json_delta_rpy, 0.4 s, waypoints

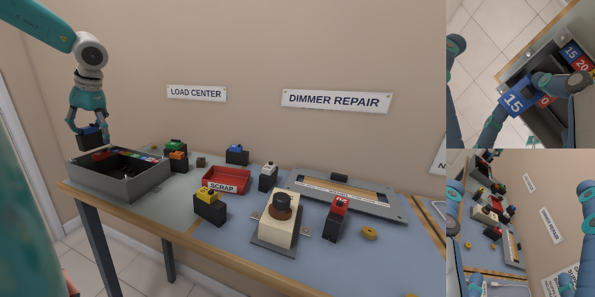R 402 -236 1166, 3 100 -7, 100 -3 5, 126, tips 0 -73 123, 72 0 123, 0 72 123, -72 0 123. L 210 732 997, -15 36 -92, 93 37 -1, 33, tips 0 23 122, 70 0 121, 0 -24 122, -77 0 120. Base. Head 48 22. Camera 138 69 1151, 62 69 -37, 74 -67 0

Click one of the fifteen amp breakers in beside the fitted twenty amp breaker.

{"right": {"position": {"x": 0.0, "y": -0.1, "z": 0.0}}, "left": {"position": {"x": 1.2, "y": -1.4, "z": -25.5}, "rotation": {"roll": -0.7, "pitch": -0.1, "yaw": 0.0}, "grip": 0.15, "thumb": {"thumb_x": 0.0, "thumb_y": -29.0, "thumb_z": -18.1}, "index": {"index_x": 3.0, "index_y": 0.0, "index_z": -1.0}, "middle": {"middle_x": 0.0, "middle_y": 39.0, "middle_z": -29.2}, "ring": {"ring_x": -3.0, "ring_y": 0.0, "ring_z": -1.3}}}
